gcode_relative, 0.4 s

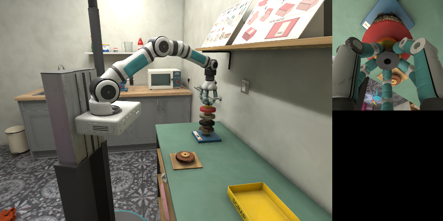R 562 478 1090, 0 0 -100, 16 -99 0, 35, tips 0 -26 146, 26 -8 146, 15 20 146, -15 20 147, -24 -8 146. Base. Camera 493 -767 1413, -17 94 -30, 98 18 0

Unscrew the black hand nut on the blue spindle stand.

G91 G1 X0.7 Y0.3 Z0.1 A-0.1 B-0.3 C44.8 S19.2
M100 (thumb) 0.0 4.6 -2.4
M100 (index) -7.3 2.3 -4.7
M100 (middle) -4.4 -6.6 -4.8
M100 (ring) 5.5 -5.9 -4.9
M100 (little) 6.0 1.7 -4.6
